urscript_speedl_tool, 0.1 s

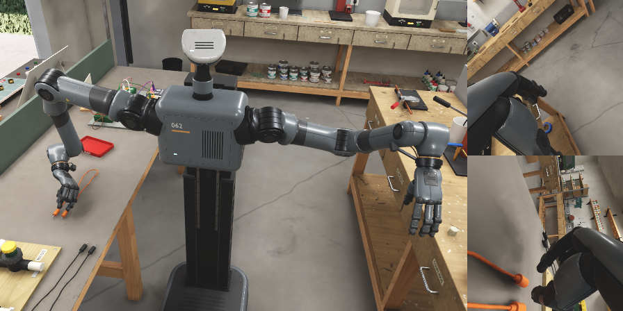R -606 1012 1098, -21 72 -67, 85 -20 -48, 10, tips 17 28 124, 25 65 125, 6 44 75, -13 40 66. L 519 699 767, 0 100 0, 13 0 99, 96, tips 17 13 122, 29 -106 123, 6 -107 125, -18 -107 121. Base. Camera 1057, 3 56 83, 100 -5 0

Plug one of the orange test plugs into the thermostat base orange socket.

speedl(in_tool([0.012, -0.003, 0.013, 0.08, -0.01, 0.08]), a=5) # right
rq_move(229) # right
set_thumb([0.000, 0.000, 0.000]) # right
set_index([0.000, 0.000, 0.000]) # right
set_middle([0.000, 0.000, 0.000]) # right
set_ring([0.000, 0.000, 0.000]) # right
speedl(in_tool([0.000, 0.000, 0.000, 0.00, 0.00, 0.00]), a=5) # left
rq_move(0) # left
set_thumb([0.000, 0.000, 0.000]) # left
set_index([0.000, 0.000, 0.000]) # left
set_middle([0.000, 0.000, 0.000]) # left
set_ring([0.000, 0.000, 0.000]) # left
set_base([0.000, 0.000, 0.00])
